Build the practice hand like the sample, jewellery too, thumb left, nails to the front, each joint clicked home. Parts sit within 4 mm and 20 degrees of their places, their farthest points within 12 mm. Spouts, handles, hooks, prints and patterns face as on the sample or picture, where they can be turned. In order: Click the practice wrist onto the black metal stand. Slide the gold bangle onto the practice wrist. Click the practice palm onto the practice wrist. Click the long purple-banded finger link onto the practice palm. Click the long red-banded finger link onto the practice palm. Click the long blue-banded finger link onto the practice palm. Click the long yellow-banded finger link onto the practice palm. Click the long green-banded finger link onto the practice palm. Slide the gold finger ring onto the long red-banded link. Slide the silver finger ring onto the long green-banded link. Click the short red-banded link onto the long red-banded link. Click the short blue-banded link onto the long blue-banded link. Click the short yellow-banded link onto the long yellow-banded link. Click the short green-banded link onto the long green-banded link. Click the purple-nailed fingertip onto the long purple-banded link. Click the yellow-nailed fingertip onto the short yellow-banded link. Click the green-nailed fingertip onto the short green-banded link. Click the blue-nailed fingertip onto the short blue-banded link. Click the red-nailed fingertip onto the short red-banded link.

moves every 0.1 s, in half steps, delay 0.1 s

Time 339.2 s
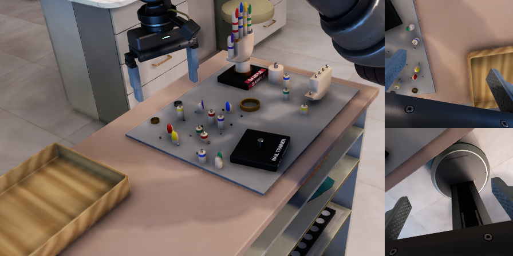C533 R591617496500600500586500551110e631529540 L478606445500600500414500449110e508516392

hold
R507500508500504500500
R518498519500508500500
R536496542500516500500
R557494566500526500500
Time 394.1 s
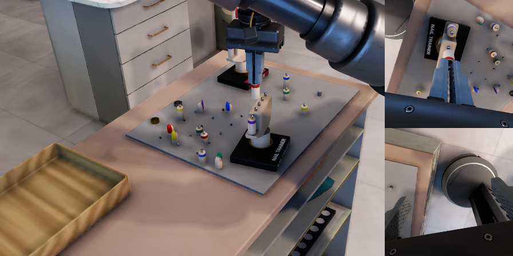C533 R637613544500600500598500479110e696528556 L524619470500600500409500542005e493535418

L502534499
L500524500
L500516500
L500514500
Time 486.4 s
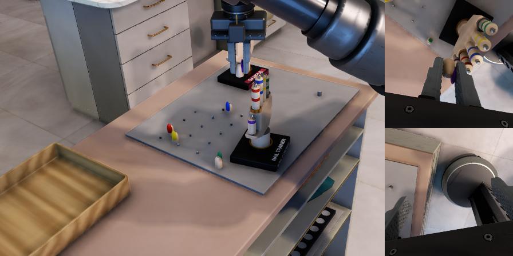C533 R637613544500600500598500479110e696528556 L517613473499600501598501480017e494533418

L525474451499508498500e506492455
L515506470e497506479
L505540485499502498500e488518500
L501574495
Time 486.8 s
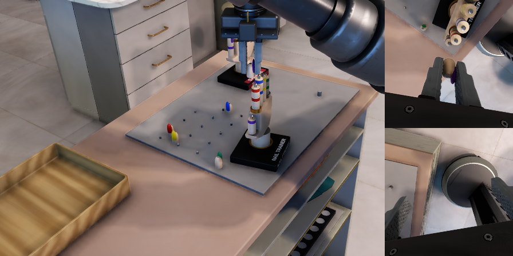C533 R637613544500600500598500479110e696528556 L521611464500600501597500475017e496530408

L500586500
L500576500
L500552500
L502524499
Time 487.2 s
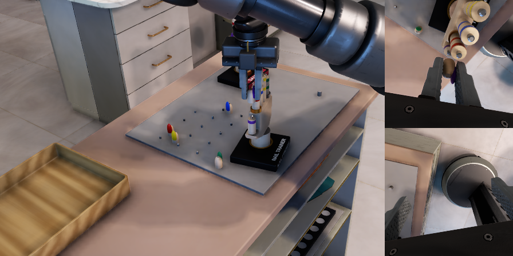C533 R636613544500600500598500479110e696528556 L521626464500600500597500474017e491537413

hold
hold
hold
hold
L501514502500500504500
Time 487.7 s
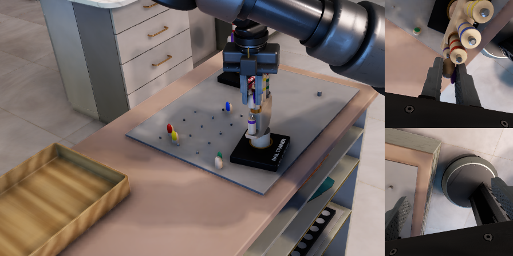C533 R637613544500600500598500479110e696528556 L521628464500600500597500475017e490539414

L499528503502500508500
L501530502
L500522500
L500516500
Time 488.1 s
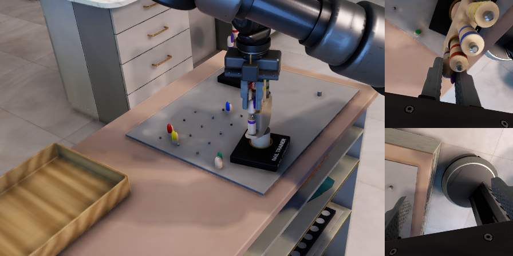C533 R637613544500600500598500479110e696528556 L521632464497600501597503475017e490541417

L500514500
L500510500
L500510500
hold
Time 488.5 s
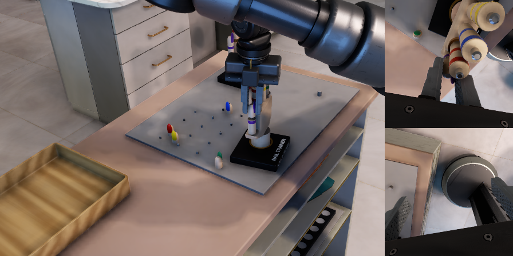C533 R637613544500600500598500479110e696528556 L521634464497600501597504475017e489542418

hold
L498518501
L496526500500500500500
L496528500
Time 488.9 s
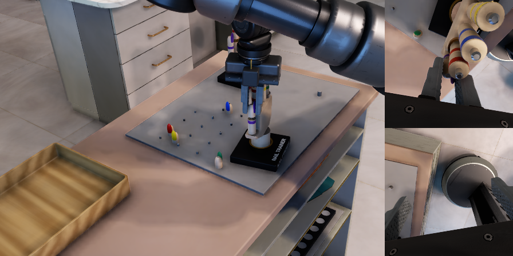C533 R637613544500600500598500479110e696528557 L521634464496600501597504475017e489542419

L497530502
L495528503
hold
hold
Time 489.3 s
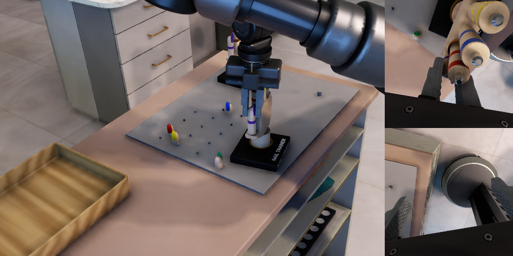C533 R637613544500600500598500479110e696528557 L521636464495600501597505475017e489543420

hold
L498514501
L500504500
L502500499
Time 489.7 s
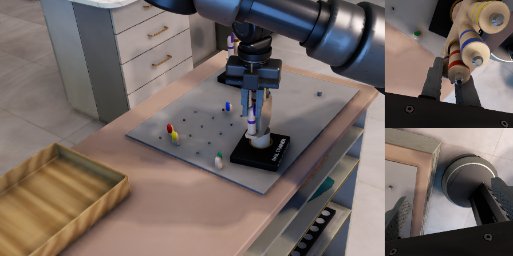C533 R637613544500600500598500479110e696528557 L521636464495600501597505475017e489543420

L503498501
hold
hold
hold
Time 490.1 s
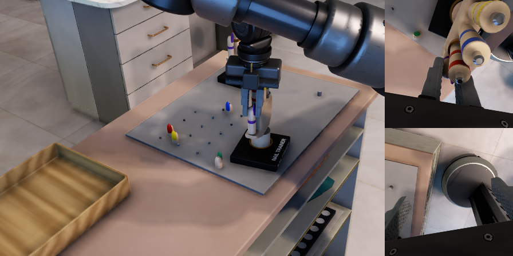C533 R637613544500600500598500479110e696528556 L521636464496600501597505475017e489543420

L502498499499500498510
hold
hold
hold
L500496500
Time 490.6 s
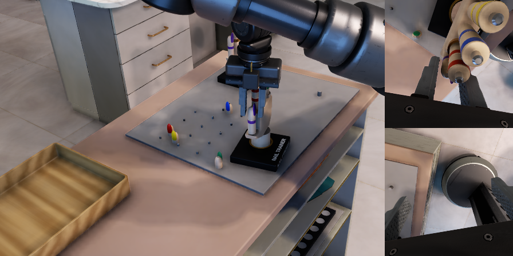C533 R637613544500600500598500479110e696528556 L521636464496600501597504475027e489543419

L500486500500500496500
L503472501498500492500
L502444499
L500418500499500498503
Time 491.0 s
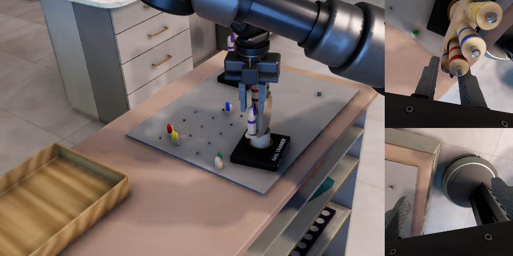C533 R637613544500600500598500479110e696528556 L521632464500600500597500474027e489542417

L498406501500498500500
L494412506500494500500e525456471
L472452519499486498500e514476492
L447496536499478498500
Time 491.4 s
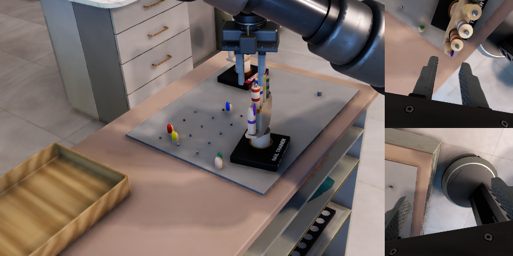C533 R637613544500600500598500479110e696528556 L520615465500600501597500477030e493535411

L426536548498470501500
L419554552498466501500
L417562553500464500500
L417562553501464502500
